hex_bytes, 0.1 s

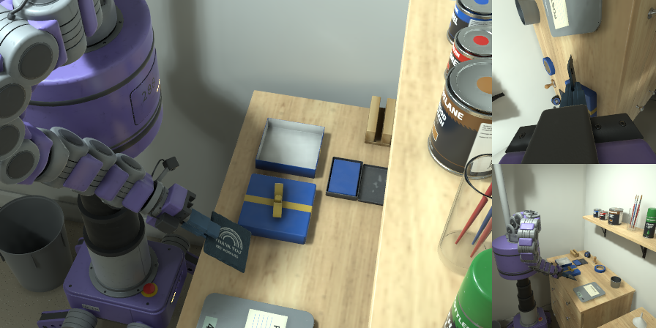R -70 1112 786, 80 59 -14, -58 81 9, 4. Camera 1212, 0 76 66, 100 0 0

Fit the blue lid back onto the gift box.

76774D8B87E6805807FF0
